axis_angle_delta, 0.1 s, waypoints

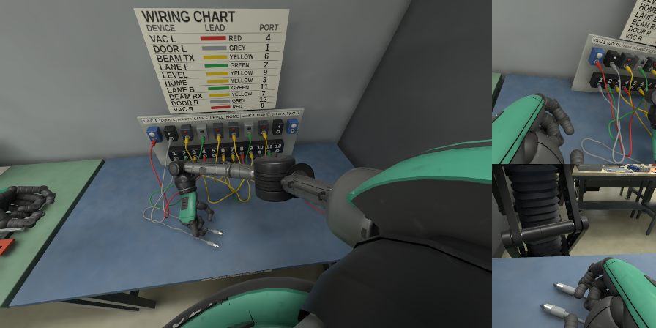R 350 -43 39, -38 -41 -83, -74 68 0, 11, tips 17 28 106, 17 66 108, 6 43 74, -10 40 66, -22 39 60. L 481 289 224, -22 -73 -65, -97 24 5, 11, tips 18 -28 106, 17 -65 108, 6 -43 74, -10 -40 66, -21 -39 60. Base. Head -28 45. Camera 80 -37 595, 61 -33 -72, -47 -88 1

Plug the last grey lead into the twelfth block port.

right position: -1.9 -2.0 -2.4; rotation: -0.09 0.98 -0.18 0.5; gripper: 1.2; thumb: 0.0 0.0 0.0; index: 0.0 0.0 0.0; middle: 0.0 0.0 0.1; ring: 0.0 0.1 -0.1; little: 0.0 0.0 0.0
left position: 0.0 -0.1 0.0; gripper: 1.2; thumb: 0.0 0.0 0.1; index: 0.0 0.0 0.0; middle: 0.0 0.0 0.0; ring: 0.0 0.0 -0.1; little: 0.0 0.0 0.0
base: 0.0 -0.1 0.0
head: 0.2 0.0
